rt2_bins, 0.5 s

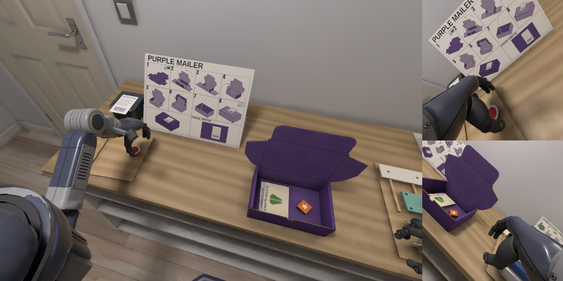R 338 -377 138, 30 8 -95, 92 25 31, 39, tips 15 20 124, 24 74 126, 6 74 125, -10 41 67, -21 39 60. L 479 392 89, -1 -1 -100, -100 7 1, 72, tips 15 -3 124, 24 -90 125, 6 -90 125, -10 -40 66, -21 -39 59. Base. Head 16 50. Camera 106 22 657, 62 18 -77, 28 -96 0

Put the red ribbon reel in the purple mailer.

0 128 128 128 128 128 128 151 128 128 128 128 128 128 128 128 128 128 128 128 128 128 128 137 166 114 127 129 142 64 128 128 128 128 128 128 128 128 128 128 128 128 128 128 128 128 128 128 128 128
